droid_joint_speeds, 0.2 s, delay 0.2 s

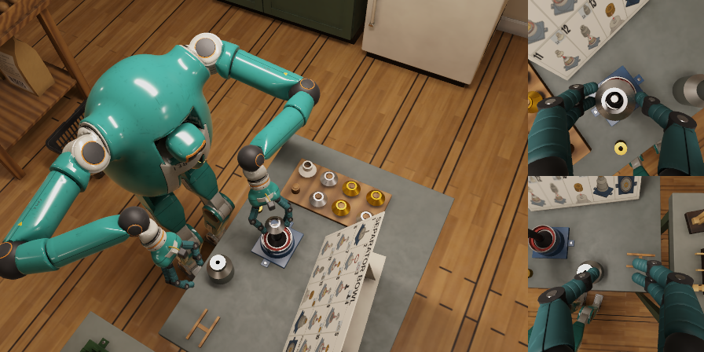R joints 54 88 -31 133 -102 75 -43, 432 -269 200, 47 13 -87, 26 -97 0, 46, tips 0 -32 145, 12 31 146, -12 31 147. L joints 83 37 -62 109 -123 87 -35, 489 -4 135, 42 -16 -89, -49 -87 -7, 53, tips 0 36 145, 12 -33 147, -12 -36 147. Torso joints 473. Base. Camera 950 -455 1397, -40 37 -84, 76 65 -7

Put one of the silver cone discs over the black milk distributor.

[0.00, 0.00, 0.00, 0.00, 0.00, 0.00, 0.00, 0.64, 0.000, 0.000, 0.000, 0.000, 0.000, 0.000, 0.000, 0.000, 0.000, -0.08, -0.02, -0.07, -0.02, -0.11, -0.07, 0.01, 0.70, 0.000, 0.000, 0.000, 0.000, 0.000, 0.000, 0.000, 0.000, 0.000, 0.000, 0.000, 0.000, 0.00]
